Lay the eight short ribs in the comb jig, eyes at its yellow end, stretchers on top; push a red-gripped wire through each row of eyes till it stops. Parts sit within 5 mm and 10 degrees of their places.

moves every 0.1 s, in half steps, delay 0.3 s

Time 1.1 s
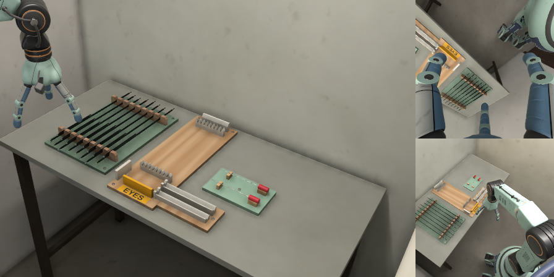C535 R407662506500600501404500529142t500418647i571541647m429541647e332568475

hold
B500499500
B501496500
B503491500
B504486500
B505482500
B507478500
B508475500
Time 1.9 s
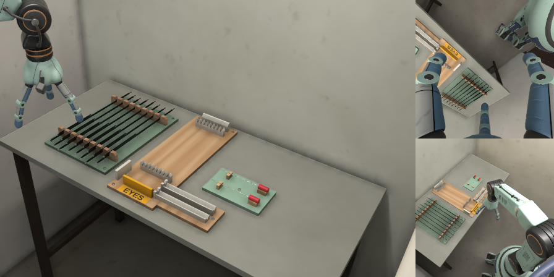C535 R408662506500600501404500529142t500418647i571541647m429541647e334568475

B508472499
B509470499
B510467500
B511465500
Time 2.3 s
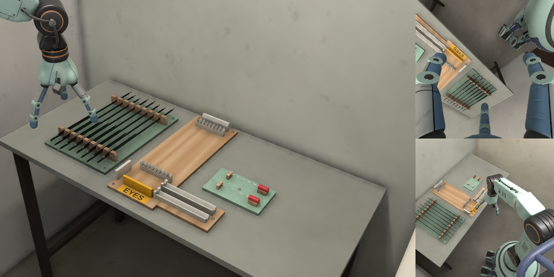C535 R418662506500600501404500529142t500418647i571541647m429541647e344568475

B511464500
B511462499
B511463499
B511463500
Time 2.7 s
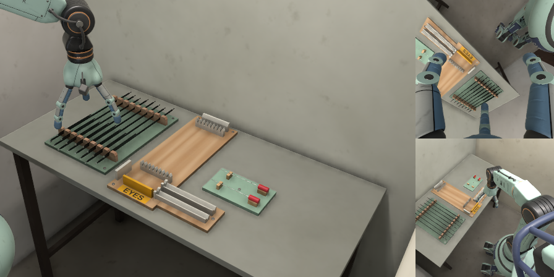C535 R433662506500600501404500529142t500418647i571541647m429541647e359568475

B511464500
B510466500
B509467500
B509469500
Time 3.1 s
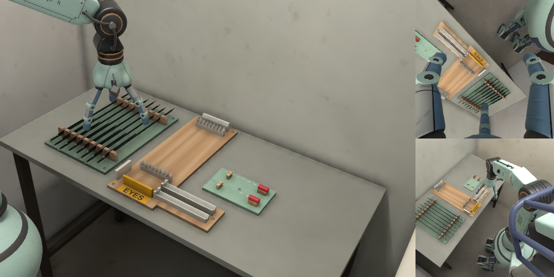C535 R451662506500600501404500529142t500418647i571541647m429541647e376568475

B509472499
B508475499
B506479500
B505483500
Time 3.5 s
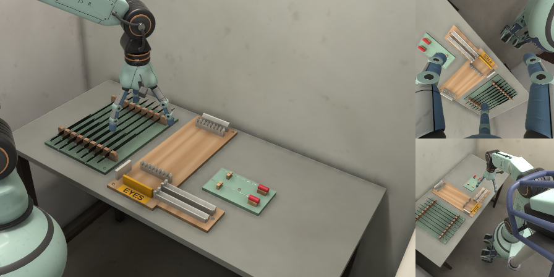C535 R466662506500600501404500529142t500418647i571541647m429541647e391568475

B504487500
B502491500
hold
hold
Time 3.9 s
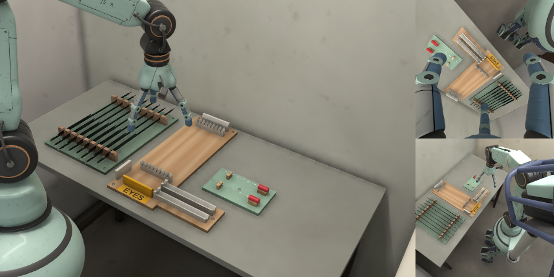C535 R476662506500600501404500529142t500418647i571541647m429541647e401568475

hold
hold
hold
hold
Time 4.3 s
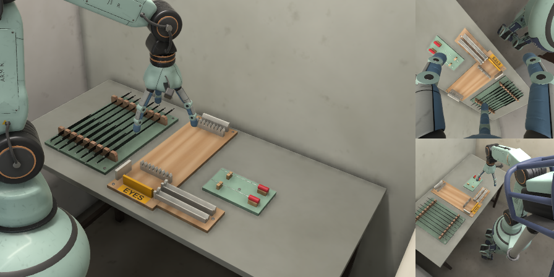C535 R479662506500600501404500529142t500418647i571541647m429541647e404568475

hold
R499500502t500501500i499500500m501500500
R496508511t500512500i490494500m510494500
R493516523500502500500
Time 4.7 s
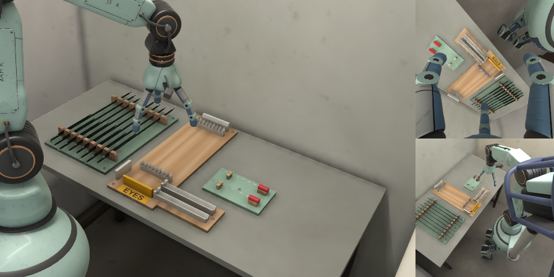C535 R478662506500600501404500529142t500418647i571541647m429541647e404568475

R487526540500504500500t500510499i491495499m509495499
R481536555500506500500t500507499i491495499m509495499
R478542562500506500500t500506500i490495500m510495500
R478542562502506501500t500505500i490494500m510494500
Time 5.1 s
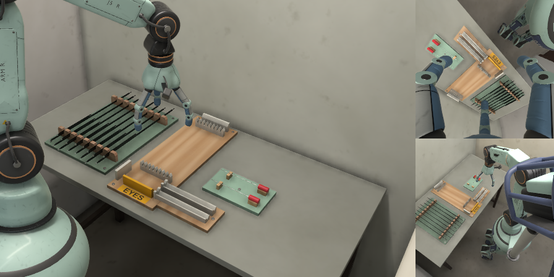C535 R477665510500600501405500530125t500429647i561535647m439535647e404568475

R479542565502506501500t500506500i489494500m511494500
R480540563502506501500t500507500i490494500m510494500
R478542562503506499500t500508500i490494500m510494500
R478542562503506499500t500509500i490494500m510494500
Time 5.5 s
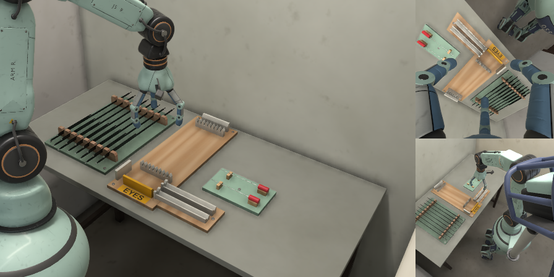C535 R473674523500600500406500534103t500437647i550529647m450529647e409569479

R480540561500506500500t500509500i490494500m510494500
R480542563500506500500t500509500i490494500m510494500
R479542565502506501500t500511500i490494500m510494500
R478540562502506501500t500512500i490494500m511494500
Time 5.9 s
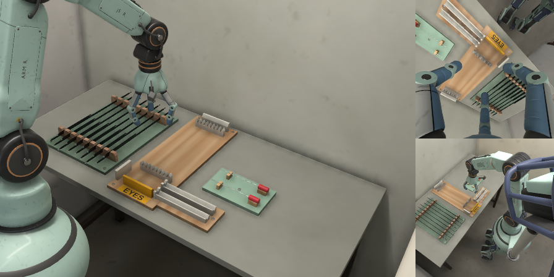C535 R468683537500600500408500539077t500447646i538522647m462522647e415572486

R478540560502506501500t500512500i489494500m511494500
R478542560502506501500t500512500i494496500m506496500
R479542565502506501500t500512500i495497500m505497500
R480540563502506501500t500512500i497498500m503498500
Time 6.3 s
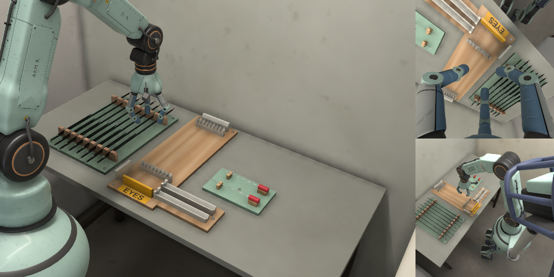C535 R463692551500600500410500543050t500461647i526515647m475515647e420576496

R480542561503506499500t500506498i489494496m511494496
R480542561503506499500t500504500i498499500m501499500
R478542562500506500500t500508497i490495495m509495495
R477542564500506500500t500516494i483490490m517490490
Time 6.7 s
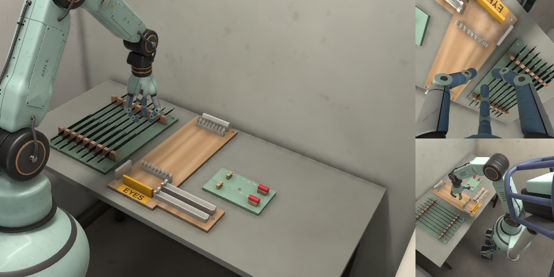C535 R459702565500600500412500547029t500476647i519511647m481511647e423582507

R480542563502506501500t500499501i504502502m496502502
R480542561502506501500
R480544557502506501500
R483546549502506501500
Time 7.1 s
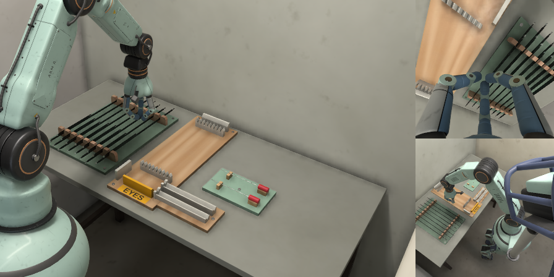C535 R454711579500600500414500551002t500488642i506503640m493503640e425590519

R487552540
R490554531i501501500
R495546519
R496534509
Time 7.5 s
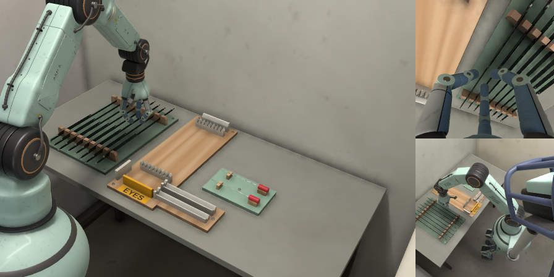C535 R450721591499600500417499555026t500479646i518510647m482510647e425600529

R499516504
hold
R500500500
hold
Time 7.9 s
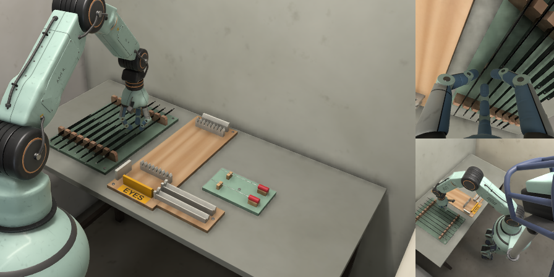C535 R449730595499600501417499555027t500478647i518511647m482510647e426608535

R500502500
R500510500
R499520502498500499500
R499526502
R499526502
R500524500
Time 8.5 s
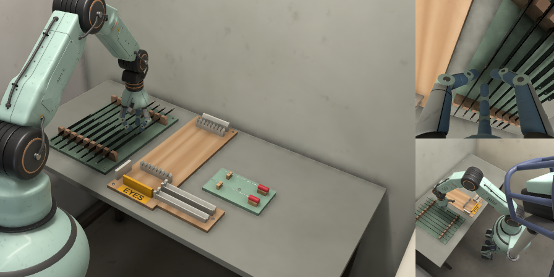C535 R449731595499600501417499555027t500478647i519511647m482510647e426609536

R500520500
hold
R500504500
hold
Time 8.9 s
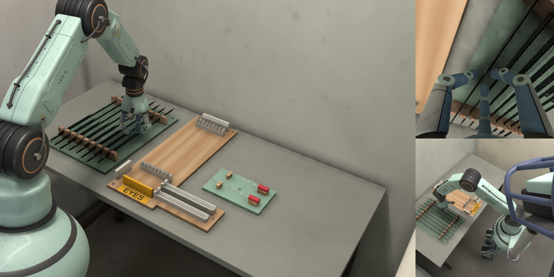C535 R449737595500600500417500555027t500478647i519511647m482510647e427613538

hold
Rt500505500i495497500m505498500
hold
Rt500505500i495497500m505497500
Rt500505500i495497500m505497500
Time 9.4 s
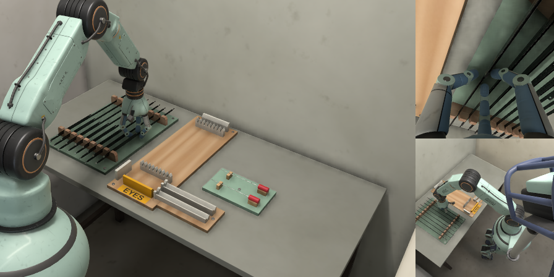C535 R449738595500600500417500555026t500479647i518511647m482510647e427613539

Rt500505500i495497500m505497500
Rt500505500i495497500m505497500
Rt500505500i495497499m505497499
Rt500500499i494497499m506497499
